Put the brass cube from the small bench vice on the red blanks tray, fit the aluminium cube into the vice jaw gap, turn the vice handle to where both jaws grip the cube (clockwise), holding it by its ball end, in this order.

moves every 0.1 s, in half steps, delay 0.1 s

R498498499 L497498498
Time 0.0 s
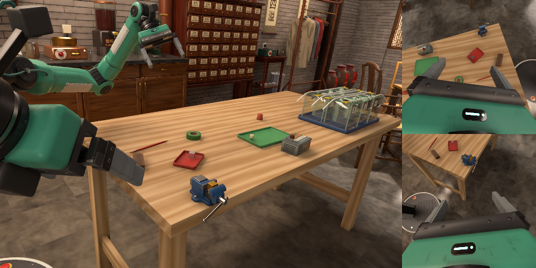C521 R471546327530567568595485473110e382562268 L472534505549568446413532461110e390567561

hold
L498498499501502498500
L501500498502504497500
L502502497504506495500
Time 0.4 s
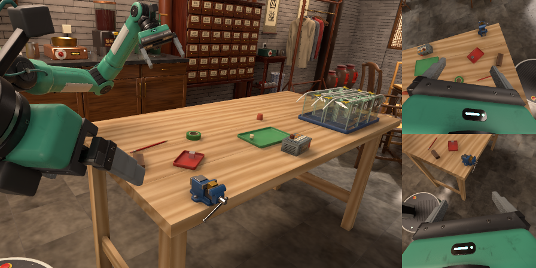C521 R471546327530567568595485473110e382562268 L472534505549568446413532462110e390567561

L505504494506508492500
L507504493507510490500
L509506491508514489500e508504496
L511508491509516487500e508506496
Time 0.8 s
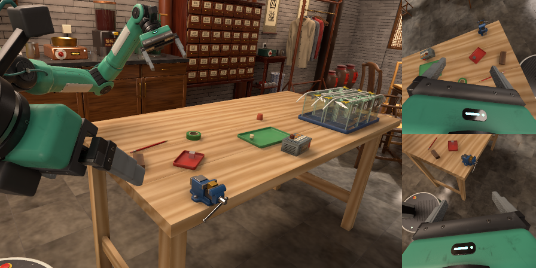C521 R471546327530567568595485473110e382562268 L474536504549568445413539470110e391567561

L514510488512518484500e508506496
L515510486513520482500e508506496
L516512485514524481500e508506496
L519514484516526477500e508504496
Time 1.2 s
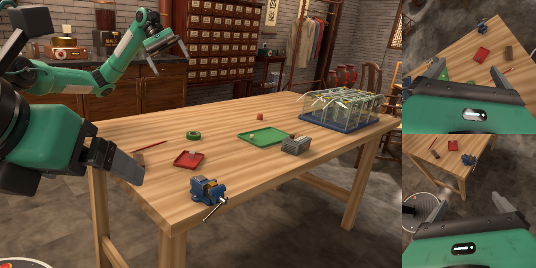C521 R471546327530567568595485473110e382562268 L478538502549567444415551486110e393569560

L520514482518526476500e513510492
L522516479519528474500e513510492
L524518478520532472500
L525518476522534469500
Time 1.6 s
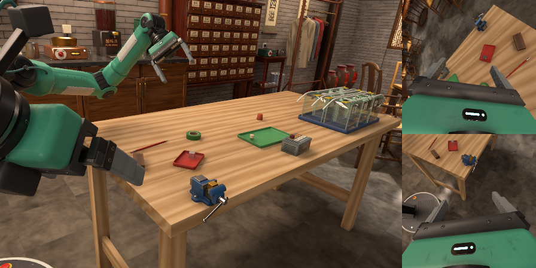C521 R471546327530567568595485473110e382562268 L483542498549565443426566511110e395570558

L526518472523534468500
L527520470525536466500
L526522467526538464500e519512487
L527522466528540461500e518510488
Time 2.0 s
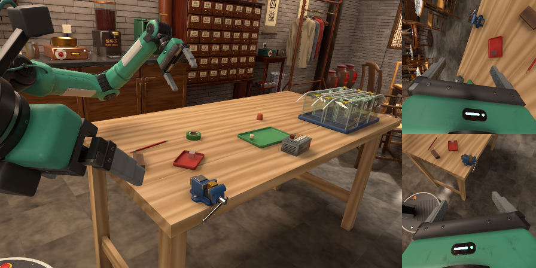C521 R471546327530567568595485473110e382562268 L489547492549564441451576541110e398572556

L527522463529540459500e522508486
L526522460529542459500e523508485
L528522458530544458500e525508483
L527522456533544455500e525508483
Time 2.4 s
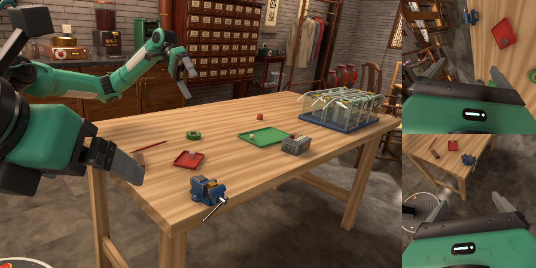C521 R471545327530567568595485473110e382562268 L496552483550562440491573568110e403573553

L527524453534544453500e528506481
L526524450534546453500e528504481
L525522449535548451500e528502481
L523522448536548450500e531502478
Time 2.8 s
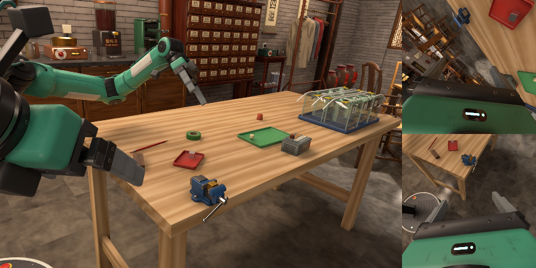C521 R471546327530567568595485473110e382562268 L502558473550561438538549579110e408574550

L521522446539548449500e527504480
L521522446539548449500e530496479
L520522445537548448500e528500478
L517520446539548447500e528498478
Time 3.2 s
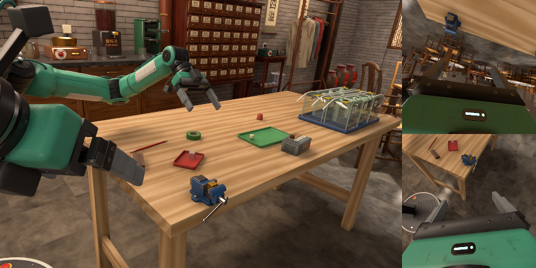C521 R471546327530567568595485473110e382562268 L508563461550560437576505565110e414574546

L514520443541550446500e528496478
L514518443541550446500e528496478
L513520445540548448500e528492478
L511520447540548448500e528490478
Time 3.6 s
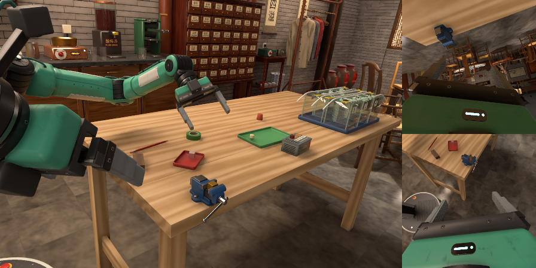C521 R471546327530567568595485473110e382562268 L511568449550559437586458528110e419573542

L509518447539548447500e525492479
L507516449539548447500e525490479
L506516450540546448500e526488477
L507516453539546449500e526486477
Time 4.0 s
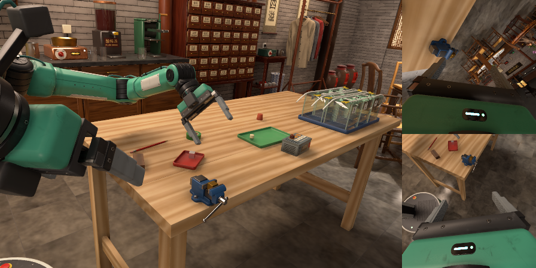C521 R471546327530567568595485473110e382562268 L514572438550559437564426482110e425570538

L504516454538544451500e524488478
L503516455537542453500e522486479
L502514460537542453500e521484481
L501514464536542454500e520484482
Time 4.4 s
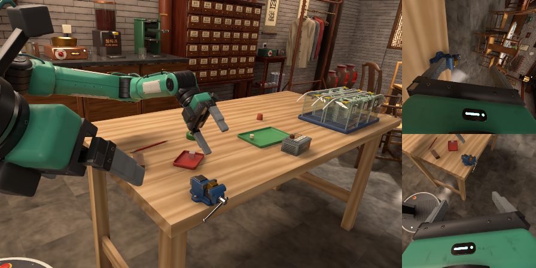C521 R471546327530567568595485473110e382562268 L515576428551559437523420445110e429567534

R497498500 L500512466534540456500e518488481
L499512467533536457500e518484481
L499512470531534461500e517482483
L500510473530534462500e515488483
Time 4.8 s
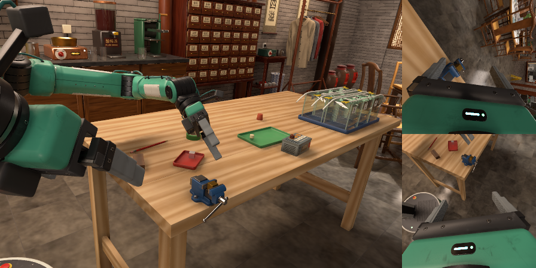C521 R471546327530567568595485473110e382562268 L516579421551558437485434426110e433564530

L499510474529532464500e515488483
L499510477526530467500e515488483
L498510482525528469500e512488487
L497508483523526472500e511486488
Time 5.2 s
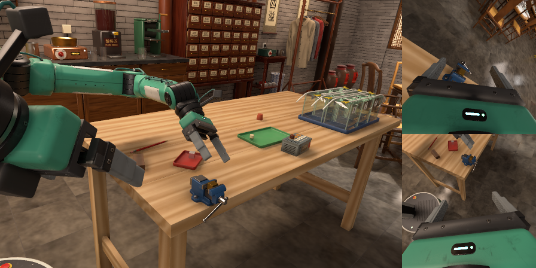C521 R471546327530567568595485473110e382562268 L516582415552558437448463423110e436560528

L497506483520522475500e510486490
L498506486516520477500
L498504489515518479500
L499504492515514483500
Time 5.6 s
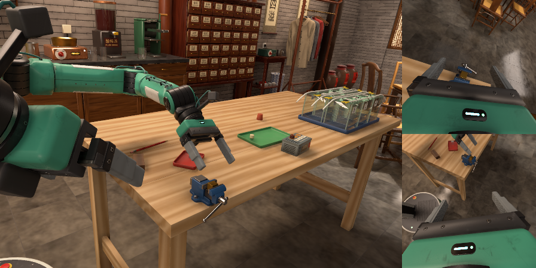C521 R471546327530567568595485473110e382562268 L516584412552558437431485429110e437558526

L497502493512512487500e508492489
L499502494508510489500
L498500496506508492500
L497502498504504495500
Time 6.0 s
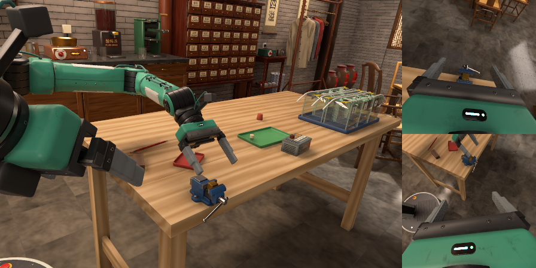C521 R471546327530567568595485473110e382562268 L516585410552558437424498435110e438556525

L498498499502502497500
hold
hold
hold
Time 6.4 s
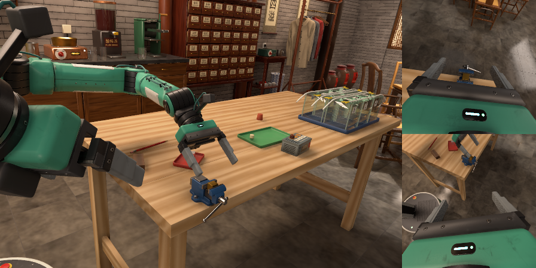C521 R471546327530567568595485473110e382562268 L516585410552558437423500436110e439556524

hold
hold
L496496502
hold
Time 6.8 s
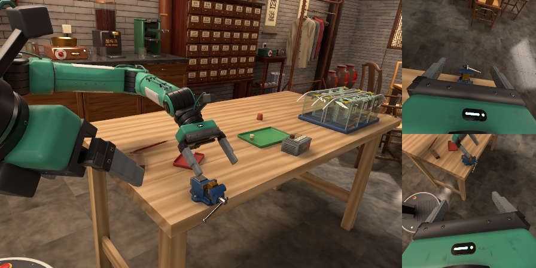C521 R471546327530567568595485473110e382562268 L516585410552558437423500436110e439556524

hold
hold
L496510502500500500493
L495524504500500500460
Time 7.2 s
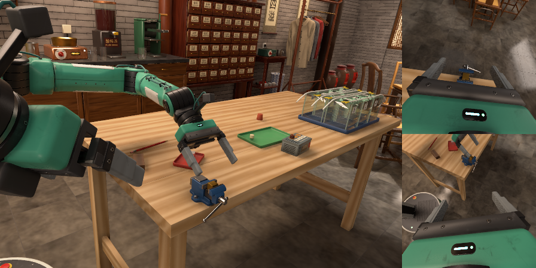C521 R471546327530567568595485473110e382562268 L516585410552558437423500436110e438556525

L493536507500500500460
L493540507500500500460
L494534505500500500466
L495524504
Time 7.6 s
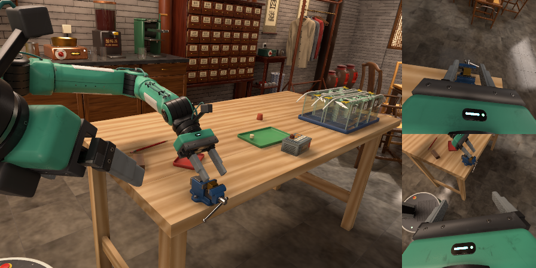C521 R471546327530567568595485473110e382562268 L515593411552558437423500436039e437559526

L496518502
L497514500
L498506499
hold
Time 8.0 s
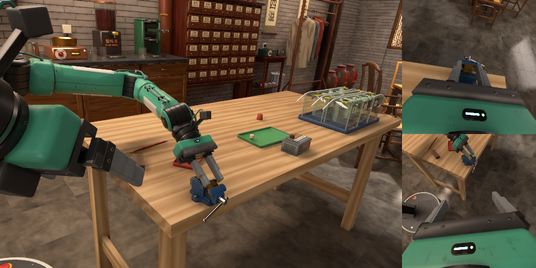C521 R471546327530567568595485473110e382562268 L515597412552558437423500436036e437561526

hold
L499498502500500500464
hold
hold
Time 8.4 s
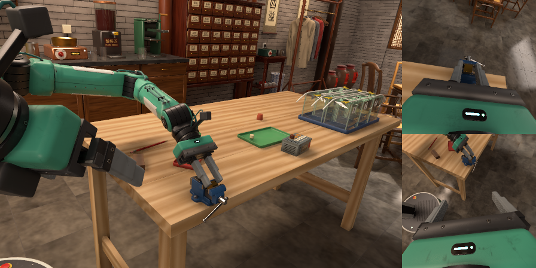C521 R471546327530567568595485473110e382562268 L515597412552558437423500436030e437561526

hold
hold
hold
L497492500
